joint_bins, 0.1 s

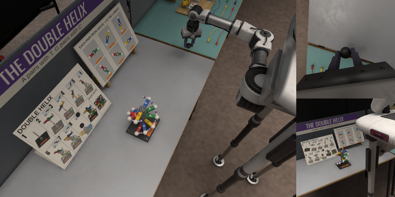R joints 91 88 -88 87 -92 91 -128, 630 -418 879, 1 0 -100, 83 56 1, 33. Torso joints 624. Base. Camera 386 610 1803, 26 -50 -83, -89 -45 0

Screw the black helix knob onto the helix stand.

128 133 133 136 134 133 128 0 127 128 128 128
